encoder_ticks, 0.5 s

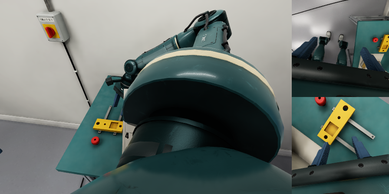R joints 47 95 -81 103 118 -43 106, 339 -430 80, 22 41 -89, 88 -47 0, 58. L joints 80 8 -66 93 81 -113 82, 416 -21 287, 0 0 -100, 0 -100 0, 110. Torso joints 451. Base. Head -68 44. Camera 60 -76 582, 27 -66 -70, -93 -38 0
2581,3130,1124,3225,3386,1561,3259,58,2963,2135,1293,3109,2971,767,2979,110,451,0,0,2048,1277,2554

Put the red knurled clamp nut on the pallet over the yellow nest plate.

2600,2961,1150,3200,3456,1465,3100,58,2963,2135,1293,3108,2970,767,2979,110,451,0,0,2048,1278,2554
